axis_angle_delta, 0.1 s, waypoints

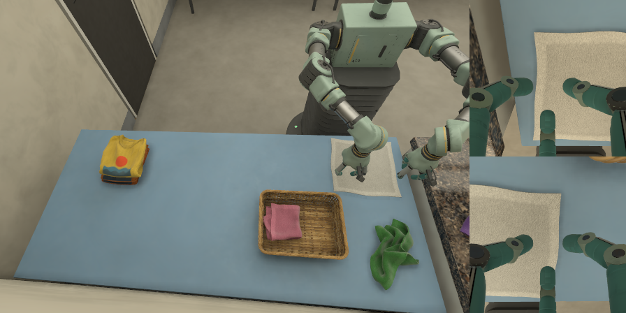R 617 -119 916, -1 0 -100, -50 -87 1, 37, tips 0 -26 146, 23 13 146, -23 13 146. L 621 105 918, 0 0 -100, 51 -86 0, 37, tips 0 27 146, 23 -13 147, -23 -14 147. Base. Camera 1094 -461 1835, -49 -10 -87, -8 99 -7

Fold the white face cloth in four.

right position: 2.8 1.2 -2.1; rotation: -0.14 -0.98 0.15 0.7; gripper: 3.8; thumb: 0.0 0.0 0.0; index: 0.0 0.0 0.0; middle: 0.0 0.0 0.0
left position: 2.5 0.0 -2.2; rotation: 0.05 -0.47 -0.88 1.1; gripper: 3.7; thumb: 0.0 0.0 0.1; index: 0.0 0.0 0.0; middle: 0.0 0.1 0.0
base: 0.0 0.0 0.0
